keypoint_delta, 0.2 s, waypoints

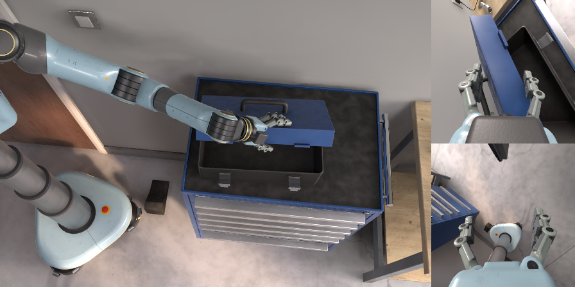R -635 1268 -32, 35 92 -19, -83 21 -51, 104. L 153 1141 514, 69 69 21, -44 63 -64, 79. Camera 2369, -2 92 39, 100 2 0

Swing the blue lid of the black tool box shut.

R500500500501499501501500501 L496588459502498543498469527
